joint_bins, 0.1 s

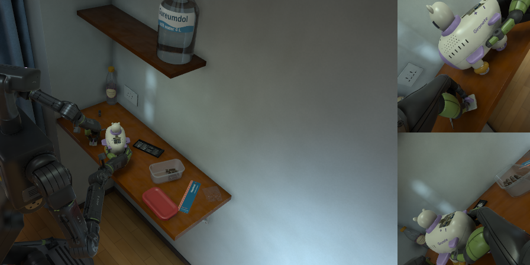R joints 5 21 -42 116 -30 -30 135, 460 18 80, 45 88 -11, 89 -46 -3, 73, tips 15 3 125, 21 92 126, 4 90 125, -12 85 121, -28 104 102. L joints 66 58 -86 125 37 -64 54, 434 185 29, 3 10 -99, -93 37 1, 0, tips 15 -39 124, 19 -54 125, 7 -43 68, -10 -40 61, -21 -40 55. Torso joints 398. Base. Camera -286 -1063 1271, 61 49 -62, 71 -69 14

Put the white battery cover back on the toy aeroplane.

128 128 128 128 128 128 128 155 128 128 128 128 128 128 128 128 128 128 128 128 128 128 128 128 128 128 128 128 128 128 0 128 128 128 128 128 128 128 128 128 128 128 128 128 128 128 128 128 128 128
